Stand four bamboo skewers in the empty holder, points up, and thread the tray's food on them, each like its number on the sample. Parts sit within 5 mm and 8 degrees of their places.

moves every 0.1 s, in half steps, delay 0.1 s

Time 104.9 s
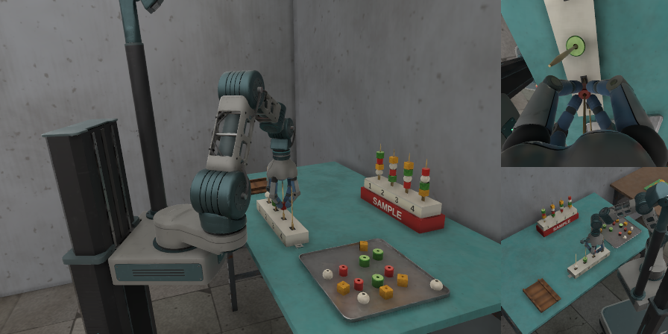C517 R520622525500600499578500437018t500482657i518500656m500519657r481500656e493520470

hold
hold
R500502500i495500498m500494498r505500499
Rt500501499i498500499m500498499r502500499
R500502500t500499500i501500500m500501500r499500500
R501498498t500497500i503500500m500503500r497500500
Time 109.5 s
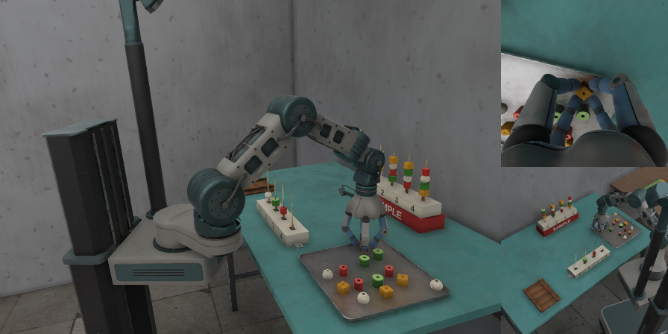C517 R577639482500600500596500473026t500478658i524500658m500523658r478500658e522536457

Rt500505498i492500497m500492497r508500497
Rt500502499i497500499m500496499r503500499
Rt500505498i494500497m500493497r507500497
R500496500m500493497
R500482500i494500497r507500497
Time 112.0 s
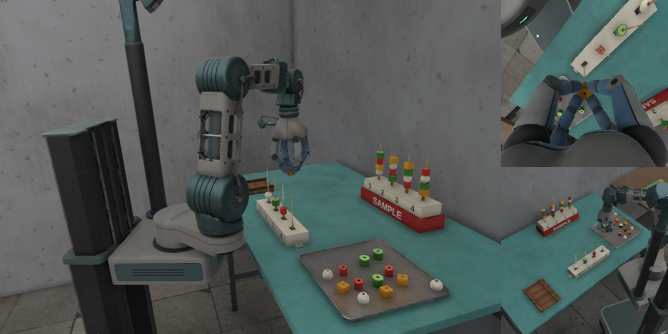C517 R526584506500600500596500527018t500482657i519500657m500519657r482500657e483512448

hold
hold
hold
hold
R503518499
R503536499502500501500
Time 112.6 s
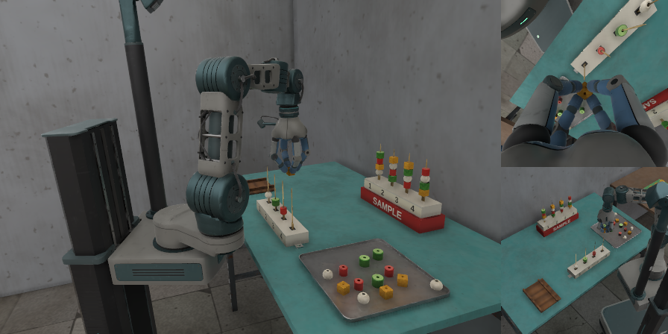C517 R526584506500600500596500527018t500482657i519500657m500519657r482500657e484512448

R501544498
R501544498
R498548499
R500554500
R500568500
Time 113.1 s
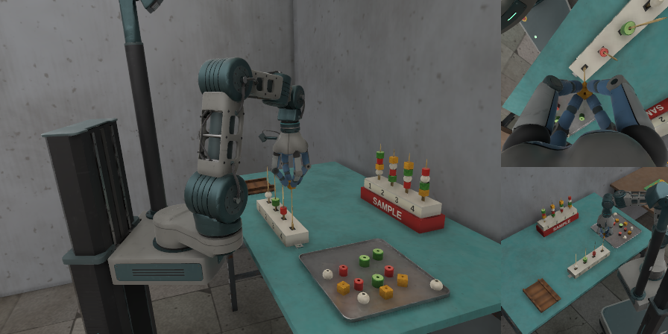C517 R526595505499600500596500527018t500482657i519500657m500519657r482500657e485513449

R500584500e511516519
R498588499
R498582499
R500566500
R500546500
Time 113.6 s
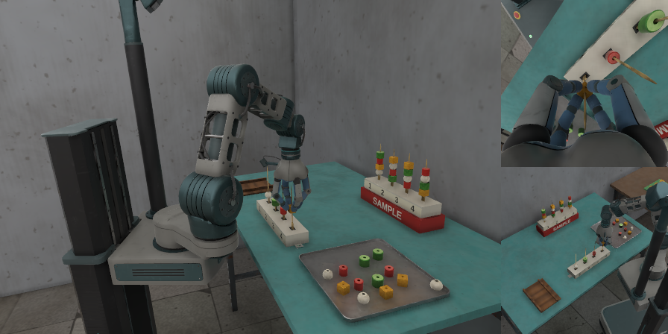C517 R526618506499600500596501527018t500482657i519500657m500519657r482500657e488516455

R498522499i492499496r507499497
hold
hold
hold
Rt500503499i496500499m500496499r504500499
R500502500t500499500i500500501m500500501r501500500
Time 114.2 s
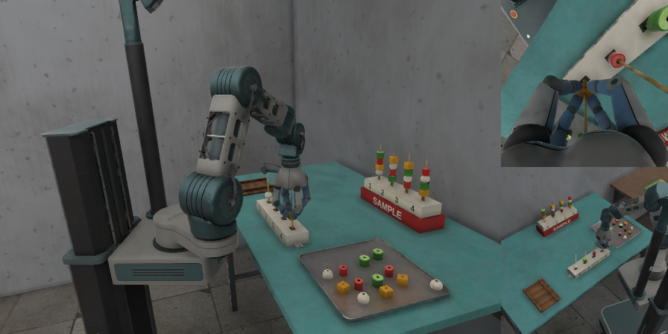C517 R526622506500600500596500527018t500482657i519500657m500519657r482500657e490518457

Rt500498500i502500500m500502500r498500500
R500502500t500496500i504500500m500504500r496500500
R500502500t500493500i507500499m500507499r491500499
R500500500t500493500i507500500m500507499r492500500
R500480500i504500500m500505500
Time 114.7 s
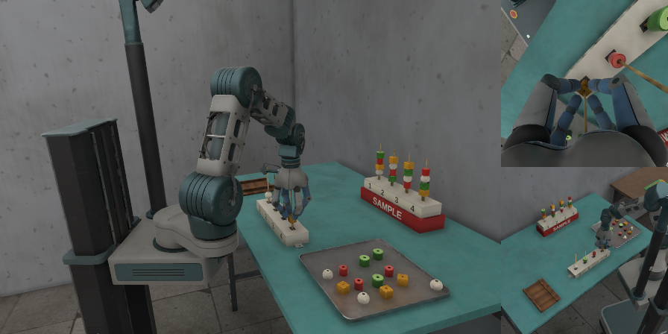C517 R526623506500600500596500527027t500477657i523500657m500523658r478500657e490518457

R500456500t500498500
R500428500
R500406500
R501394498
R505396494
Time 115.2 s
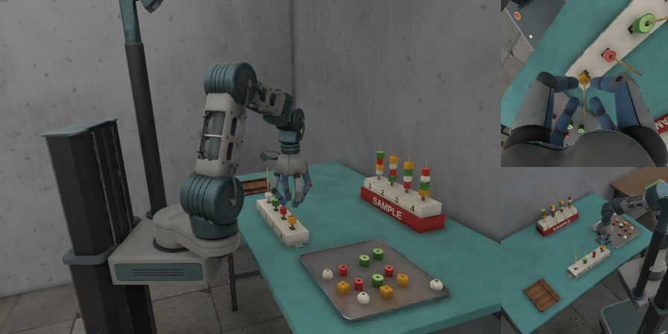C517 R526612506500600501596500527036t500472657i527500657m500527657r472500657e486515452

R523416476
R544444453499504502500
R560486434500512500500
R568520427498518499500
R569538425498520499500
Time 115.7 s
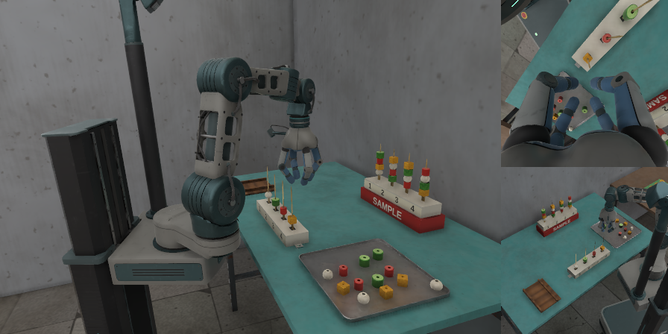C517 R534591497500600501597500524036t500472657i527500657m500527657r472500657e484513446

R569542425498520499500
R567542424500522500500
R566542426500522500500
R566544426498522499500e536526487
R566544426499522497500e542526488
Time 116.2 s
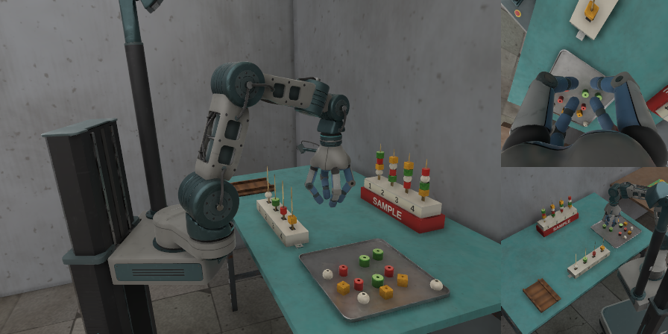C517 R552602477499600501600501505036t500472657i527500657m500527657r472500657e492516443

R566544426499522497500e545526487
R570544428499522497500
R568544427498522499500
R566544426500522500500
R565546428501522498500
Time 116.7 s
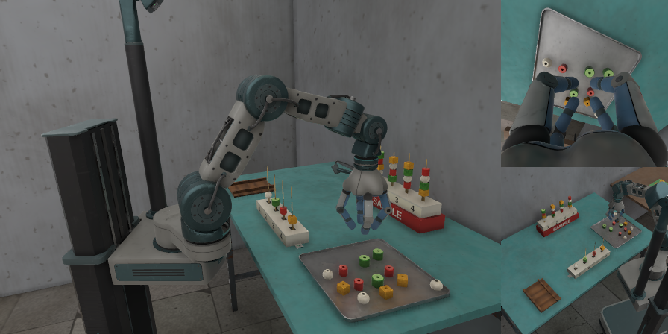C517 R570613457499600500599501484036t500472657i527500657m500527657r472500657e506523440

R565546430499520497500
R558552438499516497500
R548558448498512499500
R530554468498508499500
R514542485
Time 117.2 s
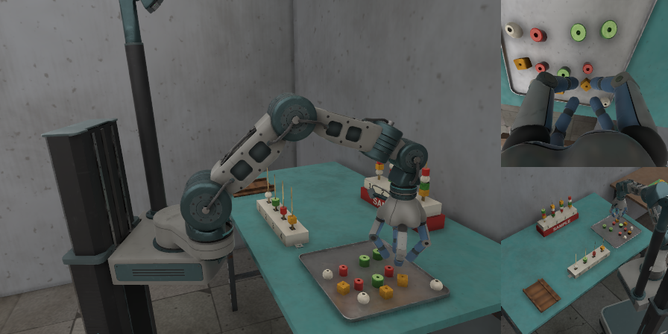C517 R586627440499600500595501468036t500472657i527500657m500527657r472500657e521534435

R505522498
hold
R499500502
hold
R500502500
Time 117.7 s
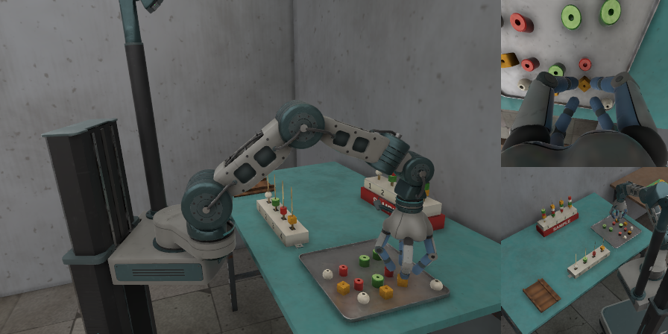C517 R588633438500600500594500467036t500472657i527500657m500527657r472500657e523537434

R500516500501500498500
R500530500501502498500
R500532500
R499528502
R499518502
